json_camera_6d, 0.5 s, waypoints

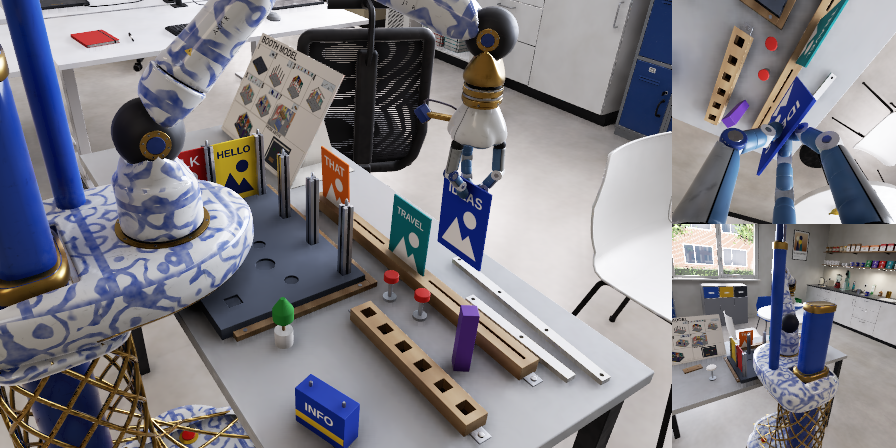R 217 -57 995, -1 84 54, 84 -28 47, 0, tips 0 -10 146, 4 4 145, -6 5 144. Base. Camera 735, 2 -84 -54
{"arm": {"position": [0.217, -0.057, 0.995], "rotation": [-0.546, -0.455, 0.704, 0.838, -0.283, 0.466], "gripper": 0.000, "thumb": [0.000, -0.010, 0.146], "index": [0.004, 0.004, 0.145], "middle": [-0.006, 0.005, 0.144]}, "base": [0.000, 0.000, 0.000]}

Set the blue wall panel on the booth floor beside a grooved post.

{"arm": {"position": [0.193, -0.132, 0.975], "rotation": [-0.545, -0.458, 0.703, 0.838, -0.280, 0.468], "gripper": 0.022, "thumb": [0.000, 0.013, 0.131], "index": [-0.021, -0.012, 0.122], "middle": [0.017, -0.009, 0.125]}, "base": [0.000, 0.000, 0.000]}
